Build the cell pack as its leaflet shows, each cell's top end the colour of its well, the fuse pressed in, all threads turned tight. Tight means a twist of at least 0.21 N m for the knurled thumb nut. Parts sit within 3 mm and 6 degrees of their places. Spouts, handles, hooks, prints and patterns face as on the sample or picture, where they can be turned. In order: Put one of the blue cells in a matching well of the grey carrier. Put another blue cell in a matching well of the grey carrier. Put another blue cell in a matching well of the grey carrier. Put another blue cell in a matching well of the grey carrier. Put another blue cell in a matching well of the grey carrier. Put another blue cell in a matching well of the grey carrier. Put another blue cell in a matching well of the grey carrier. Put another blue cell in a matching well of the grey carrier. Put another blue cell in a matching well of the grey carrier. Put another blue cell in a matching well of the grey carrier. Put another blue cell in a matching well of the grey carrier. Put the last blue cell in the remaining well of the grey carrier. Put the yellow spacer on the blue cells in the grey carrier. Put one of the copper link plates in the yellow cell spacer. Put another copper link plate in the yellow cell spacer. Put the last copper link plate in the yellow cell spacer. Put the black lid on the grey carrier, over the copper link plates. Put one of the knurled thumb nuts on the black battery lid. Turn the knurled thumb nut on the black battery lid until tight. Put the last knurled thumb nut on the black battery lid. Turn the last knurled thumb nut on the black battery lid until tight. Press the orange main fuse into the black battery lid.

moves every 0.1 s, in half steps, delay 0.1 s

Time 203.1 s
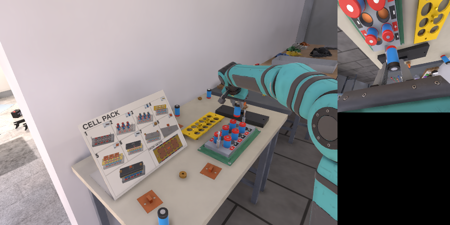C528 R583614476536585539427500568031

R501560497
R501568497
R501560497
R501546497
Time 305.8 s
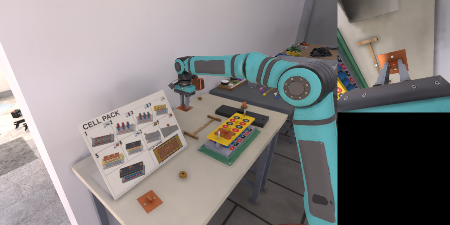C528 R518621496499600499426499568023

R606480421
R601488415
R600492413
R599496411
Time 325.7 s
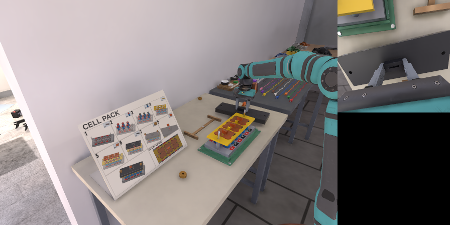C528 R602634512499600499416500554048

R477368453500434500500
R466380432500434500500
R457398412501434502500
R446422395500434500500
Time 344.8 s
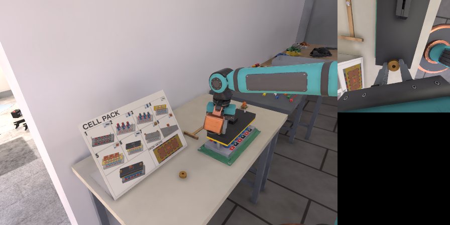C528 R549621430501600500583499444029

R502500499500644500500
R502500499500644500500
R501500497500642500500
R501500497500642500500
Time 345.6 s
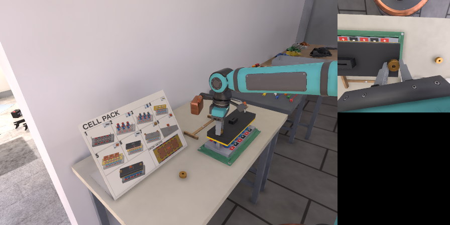C528 R549621430500600499436500423029

R502500499500642500500
R502500499500642500500
R500500500500642500500
R500500500500642500500
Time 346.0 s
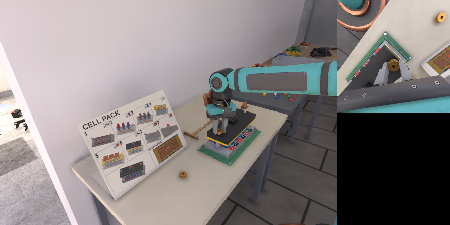C528 R549621430500600499400500496029

R500500500500642500500
R500500500500642500500
R502500499500640500500
R502500499500638500500
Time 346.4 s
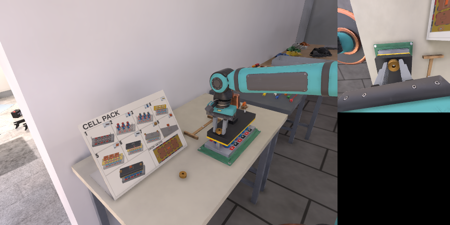C528 R549621430499600500430500571029

R502500499500638500500
R502500499500636500500
R502500499500636500500
R502500499500634500500
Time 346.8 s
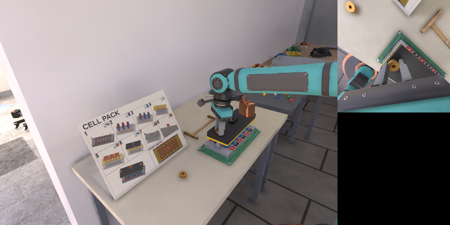C528 R549621430499600500503500600029

R502498499500608500500
R502498499500566500500
hold
hold
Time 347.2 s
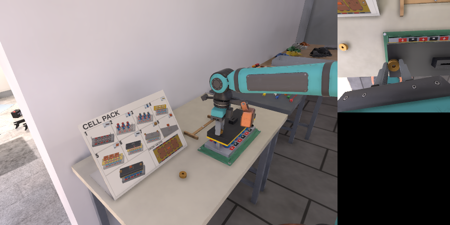C528 R549621430500600501556500583029

hold
R502498499500500500510
R502498499500500500509
hold
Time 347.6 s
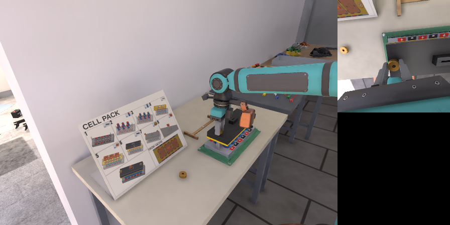C528 R549621430500600501558500582038

hold
hold
R499498498500472500500
R499498498500428500500
R501498497500388500500
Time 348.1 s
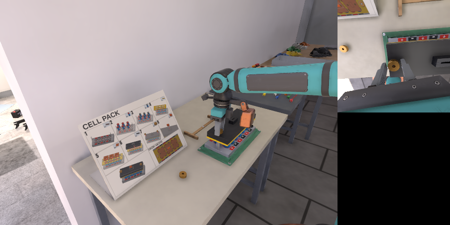C528 R549621430500600500546500589038

R502498499501370502500
R502498499501366502500
R502498499500364500500
R501498497502364499500
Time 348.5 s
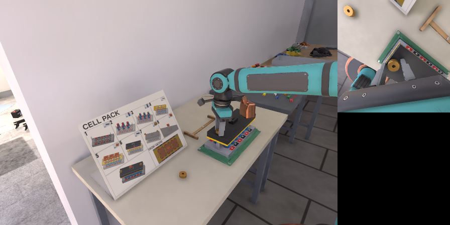C528 R549621430499600500470500595038

R501498497502364499500
R501498497501364502500
R502498499500364500500
R502498499500364500500
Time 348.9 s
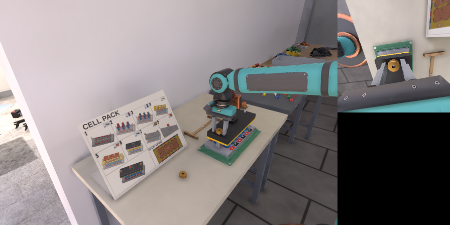C528 R549622430499600499410500544038

R502498499500364500500
R503498496501364502500
R502498499501364502500
R502498499501364502500
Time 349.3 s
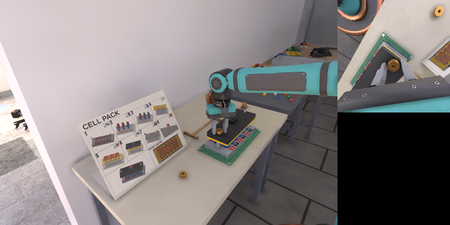C528 R549622430500600499406500466038

R502498499500364500500
R502498499500364500500
R502498499500364500500
R502498499500364500500
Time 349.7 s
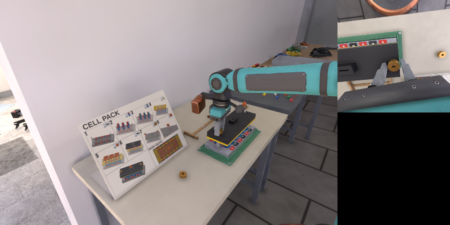C528 R549622430501600500459500409038

R502498499500364500500
R502498499500364500500
R502498499500364500500
R502498499500364500500
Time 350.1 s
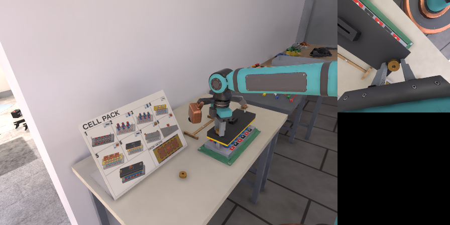C528 R549622430501600500538500407038

R502498499500364500500
R502498499499364498500
R502498499499366498500
R500498500499390498500
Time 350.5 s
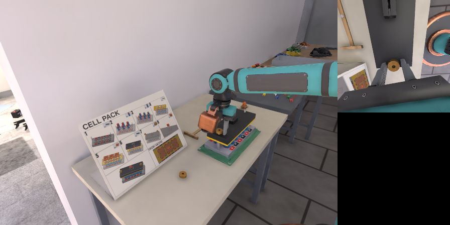C528 R549622430501600501593500463038

R500498500500426500500
R502498499500464500500
R501498497
hold
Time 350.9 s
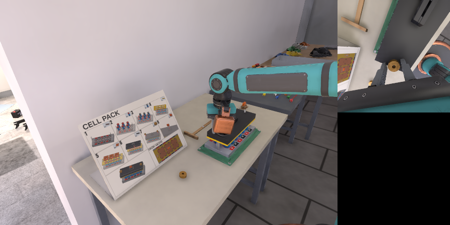C528 R549622430501600501600499495038

R501498497500500500462
R502498499
hold
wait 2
R502498499500528500500
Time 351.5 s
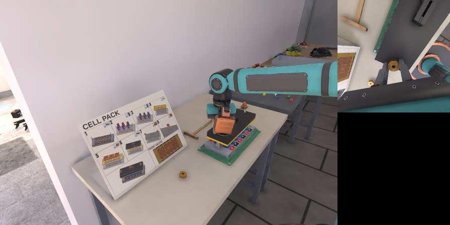C528 R549622430501600501600499495029

R502498499500572500500
R502498499500612500500
R502498499500632500500
R502498499500636500500
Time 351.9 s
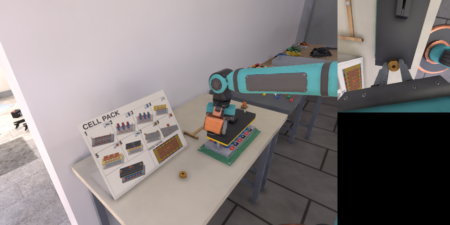C528 R549622430501600501584499446029

R502498499500636500500
R502496499500636500500
R502496499500638500500
R502496499500638500500
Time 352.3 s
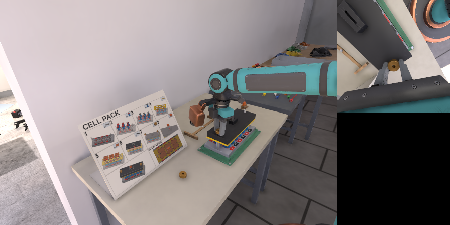C528 R549622430501600500529499404029

R502496499500638500500
R502496499500638500500
R501496497500638500500
R501496497500638500500
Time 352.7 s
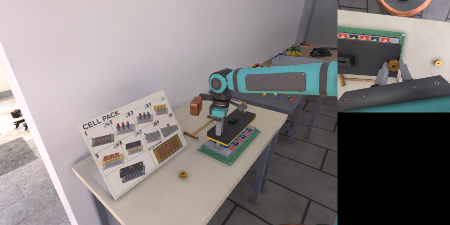C528 R549622430501600499441499419029

R501496497500636500500
R501496497500636500500
R502496499500636500500
R502496499500638500500
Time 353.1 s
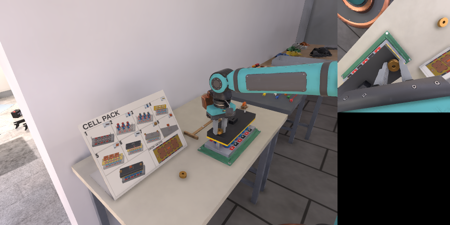C528 R549622430500600499401499486029

R502496499500638500500
R502496499500638500500
R501496497500638500500
R501496497500638500500
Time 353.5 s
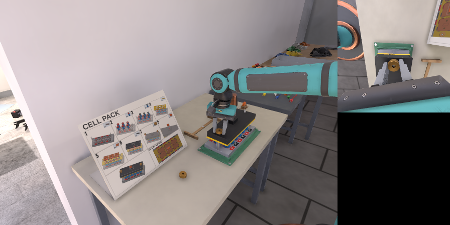C528 R549622430499600500422499563029

R502496499500638500500
R500496500500636500500
R500496500500636500500
R500496500500636500500
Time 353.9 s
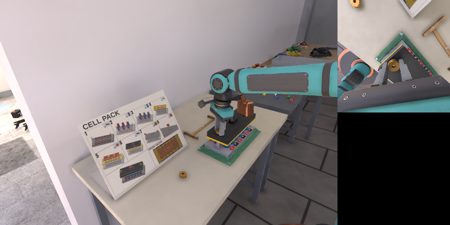C528 R549622430499600500492499600029

R502496499500638500500
R502496499500610500500
R502496499500566500500
hold
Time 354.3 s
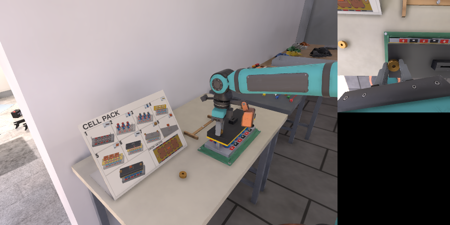C528 R549622430499600501553499585029

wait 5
R502494499
hold
hold
R502494499500500500510
R502494499500500500509
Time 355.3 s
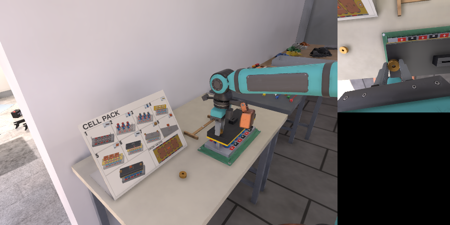C528 R549622430499600501557499582037

hold
hold
R500498500500490500500
R502498499500452500500
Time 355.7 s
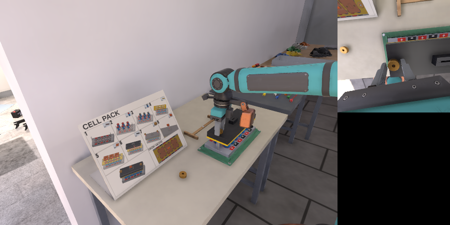C528 R549621430500600501557500582038

R501498497500408500500
R501498497500378500500
R501498497500366500500
R502498499500364500500
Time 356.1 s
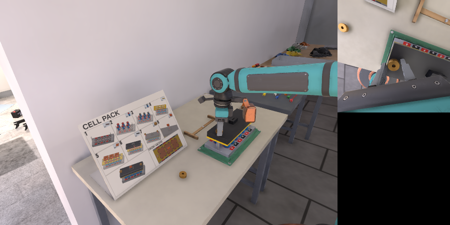C528 R549621430499600500500500600038

R502498499500364500500
R501498497500364500500
R501498497501364502500
R501498497501364502500
